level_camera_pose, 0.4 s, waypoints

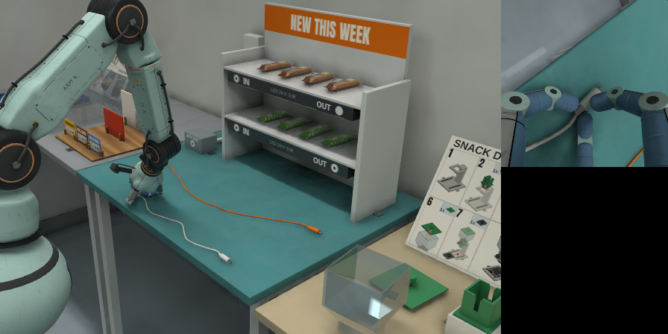R -322 717 1412, -40 78 48, 42 -31 85, 16, tips 0 -16 132, 13 8 132, -14 9 132. Base. Camera 726, 0 41 91, 100 -1 0
R419679603460578548542469585016t500500500i500500500m500500500 B500500500

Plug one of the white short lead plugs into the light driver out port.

R419680603460578548542469585004t500506501i495497500m505496500
